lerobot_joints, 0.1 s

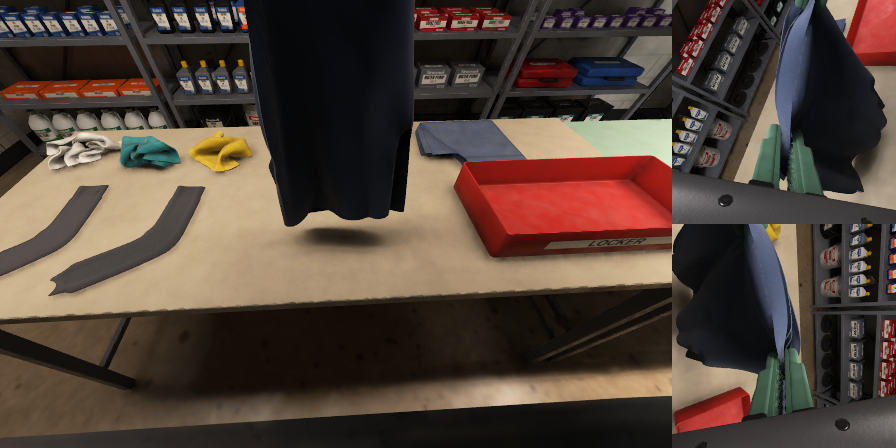R joints 151 19 -79 70 -90 90 -50, 587 -86 1377, 63 17 -76, 74 17 65, 5. L joints 144 29 -78 86 -87 67 -27, 583 47 1344, 63 -51 -59, -75 -16 -65, 8. Torso joints 431. Base. Head -3 49. Camera 179 -4 1338, 66 -3 -75, -5 -100 0
{"right_j1.pos": 150.8, "right_j2.pos": 19.4, "right_j3.pos": -79.4, "right_j4.pos": 69.8, "right_j5.pos": -89.6, "right_j6.pos": 90.4, "right_j7.pos": -49.8, "right_grip.pos": 4, "left_j1.pos": 143.6, "left_j2.pos": 29.1, "left_j3.pos": -78.3, "left_j4.pos": 86.2, "left_j5.pos": -86.8, "left_j6.pos": 67.5, "left_j7.pos": -27.0, "left_grip.pos": 7, "t1.pos": 430.6, "forward.pos": 0.0, "left.pos": 0.0, "turn_left.pos": 0.0, "pan.pos": -3.0, "tilt.pos": 48.8}

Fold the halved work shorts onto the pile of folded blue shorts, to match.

{"right_j1.pos": 150.7, "right_j2.pos": 19.4, "right_j3.pos": -79.5, "right_j4.pos": 69.6, "right_j5.pos": -89.7, "right_j6.pos": 90.3, "right_j7.pos": -50.1, "right_grip.pos": 0, "left_j1.pos": 143.5, "left_j2.pos": 29.0, "left_j3.pos": -78.4, "left_j4.pos": 86.0, "left_j5.pos": -86.9, "left_j6.pos": 67.4, "left_j7.pos": -27.1, "left_grip.pos": 4, "t1.pos": 430.7, "forward.pos": 1.5, "left.pos": -0.5, "turn_left.pos": 0.0, "pan.pos": -3.0, "tilt.pos": 48.8}
